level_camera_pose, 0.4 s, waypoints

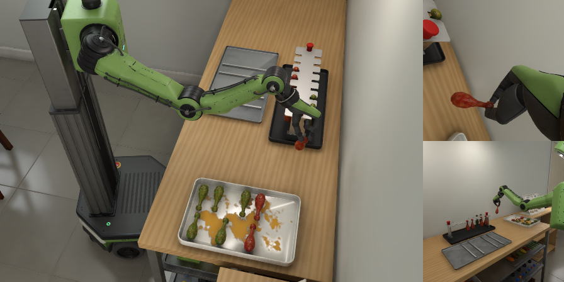R 286 994 908, 4 89 -45, 99 2 13, 4, tips 16 33 124, 16 59 125, 7 45 63, -10 43 56. Base. Camera 1200, -1 74 67, 100 1 0
R572748477504589455599502513004t500500500i500500500m500500500r500500500 B500500500

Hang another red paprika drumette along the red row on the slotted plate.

R578734511522587455589501545000t503528488i505473487
